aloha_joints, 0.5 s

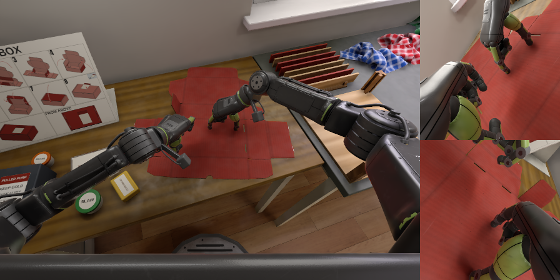R joints 63 23 -81 64 100 -55 -59, 526 -48 817, 0 0 -100, 5 100 0, 53, tips 15 1 125, 15 94 125, 6 44 73, -9 40 64, -21 40 58. L joints 25 38 -52 120 14 -59 36, 447 78 863, 23 -9 -97, -85 46 -24, 29, tips 16 -16 107, 16 -77 108, 6 -44 74, -10 -41 66, -21 -39 60. Torso joints 453. Base. Head 0 57. Camera 89 0 1409, 54 0 -84, 0 -100 0
[0.440, 0.655, -0.907, 2.090, 0.246, -1.038, 0.626, 0.31, 0.016, -0.016, 0.107, 0.016, -0.077, 0.108, 0.006, -0.044, 0.074, -0.010, -0.041, 0.066, -0.021, -0.039, 0.060, 1.106, 0.405, -1.411, 1.121, 1.751, -0.958, -1.036, 0.55, 0.015, 0.001, 0.125, 0.015, 0.094, 0.125, 0.006, 0.044, 0.073, -0.009, 0.040, 0.064, -0.021, 0.040, 0.058, 0.453, 0.000, 0.000, 0.000, -0.002, 0.999]

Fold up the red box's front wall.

[0.299, 0.440, -0.963, 2.199, -0.091, -1.477, 0.885, 0.31, 0.016, -0.016, 0.107, 0.016, -0.078, 0.108, 0.006, -0.044, 0.074, -0.010, -0.041, 0.066, -0.021, -0.040, 0.060, 1.099, 0.394, -1.429, 1.102, 1.734, -0.959, -1.034, 0.57, 0.015, 0.000, 0.124, 0.015, 0.095, 0.125, 0.006, 0.044, 0.073, -0.009, 0.040, 0.064, -0.021, 0.040, 0.058, 0.452, 0.000, 0.000, 0.000, -0.002, 0.998]
